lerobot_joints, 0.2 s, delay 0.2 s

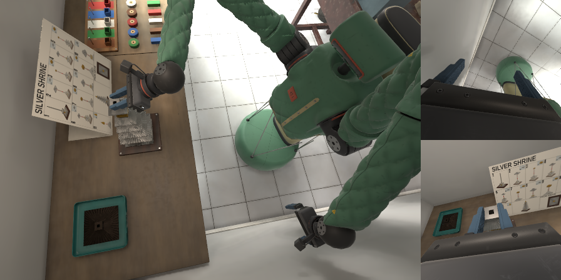R joints 124 36 -106 104 -125 77 85, 896 -144 316, 86 -20 -47, -23 -97 0, 29. L joints 167 -11 140 137 26 43 123, 440 455 131, 0 0 -100, 0 -100 0, 110. Torso joints 379. Base. Camera 772 230 880, -19 -25 -95, -92 38 9
{"right_j1.pos": 123.7, "right_j2.pos": 36.3, "right_j3.pos": -105.9, "right_j4.pos": 103.9, "right_j5.pos": -124.9, "right_j6.pos": 77.4, "right_j7.pos": 84.9, "right_grip.pos": 26, "left_j1.pos": 167.0, "left_j2.pos": -11.5, "left_j3.pos": 140.5, "left_j4.pos": 136.8, "left_j5.pos": 25.7, "left_j6.pos": 42.9, "left_j7.pos": 122.9, "left_grip.pos": 100, "t1.pos": 379.2, "forward.pos": 0.0, "left.pos": 0.0, "turn_left.pos": 0.0}

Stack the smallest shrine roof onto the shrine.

{"right_j1.pos": 122.5, "right_j2.pos": 36.6, "right_j3.pos": -107.1, "right_j4.pos": 105.4, "right_j5.pos": -126.9, "right_j6.pos": 77.0, "right_j7.pos": 87.2, "right_grip.pos": 0, "left_j1.pos": 166.9, "left_j2.pos": -11.4, "left_j3.pos": 140.5, "left_j4.pos": 136.8, "left_j5.pos": 25.8, "left_j6.pos": 42.7, "left_j7.pos": 122.8, "left_grip.pos": 100, "t1.pos": 380.4, "forward.pos": 0.0, "left.pos": 0.0, "turn_left.pos": 0.0}
